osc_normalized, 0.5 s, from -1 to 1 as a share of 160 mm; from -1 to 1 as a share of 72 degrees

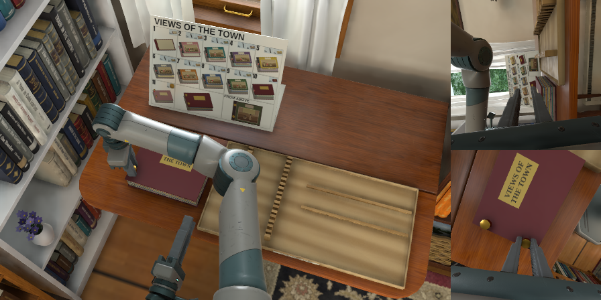R 695 -105 65, 1 -1 -100, -93 36 -1, 21. L 462 -212 94, 80 -60 1, -3 -6 -100, 24. Base. Camera -27 -204 1305, 48 -12 -87, -32 -94 -4

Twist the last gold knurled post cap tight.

[0.000, 0.000, 0.000, 0.003, -0.001, 0.013, 0.44, 0.000, 0.000, 0.000, 0.000, 0.000, 0.000, 0.62, 0.000, 0.000, 0.000]
